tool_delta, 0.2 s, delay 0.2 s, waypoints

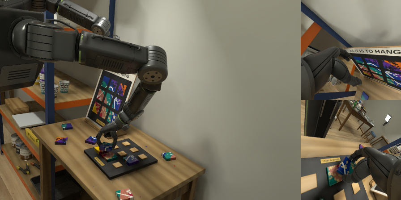R -127 536 943, 0 100 1, -99 -1 15, 45, tips 13 11 105, 20 68 105, 5 68 105, -8 34 48, -18 34 43. L -205 234 1244, 0 100 0, 2 0 -100, 65, tips 12 0 105, 20 -78 105, 5 -78 105, -8 -34 55, -18 -33 50. Base. Camera 607, 4 31 95, 99 -11 0

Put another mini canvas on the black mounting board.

R546445504500501425485t501515498i499492499m499492498r500500501l500500500 L499500500500500500499t500500500i500500500m500500500r500500499l500500500 B499500500
